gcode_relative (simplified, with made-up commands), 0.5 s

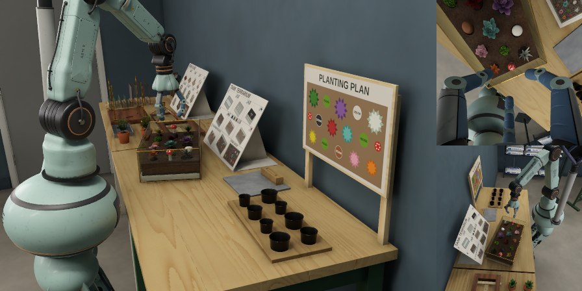R 326 234 244, 0 1 -100, 31 -95 -1, 63, tips 0 -40 146, 34 20 146, -34 20 146. Base. Camera 60 -1293 626, 27 91 -32, 95 -30 -4

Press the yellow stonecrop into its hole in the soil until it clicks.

G91 G1 X-3.7 Y-105.7 Z0.7 A0.0 B0.0 C0.0 S70.1
M100 (thumb) 0.0 -1.7 0.0
M100 (index) 2.3 1.3 0.0
M100 (middle) -1.9 1.2 0.0
